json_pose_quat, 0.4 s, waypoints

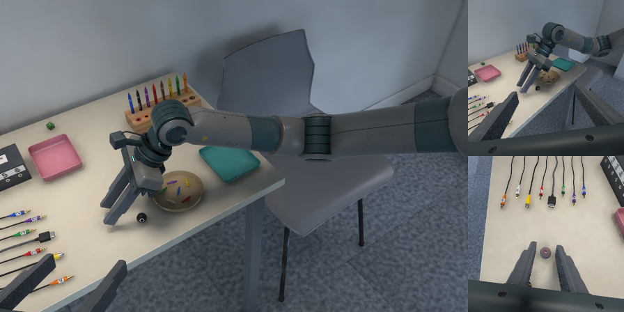R 802 -189 792, 54 32 -78, 52 -86 1, 36. L 708 38 973, -4 -91 -41, -99 -1 13, 106. Camera 433 305 1519, 13 -69 -71, -98 -19 0
{"right": {"position": [0.802, -0.189, 0.792], "rotation": [0.086, -0.909, -0.254, -0.319], "gripper": 0.036}, "left": {"position": [0.708, 0.038, 0.973], "rotation": [0.420, 0.621, -0.564, 0.347], "gripper": 0.106}}

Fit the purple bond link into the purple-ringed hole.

{"right": {"position": [0.767, -0.225, 0.840], "rotation": [0.092, -0.903, -0.252, -0.334]}, "left": {"position": [0.739, -0.041, 0.929], "rotation": [0.344, 0.683, -0.549, 0.336], "gripper": 0.079}}
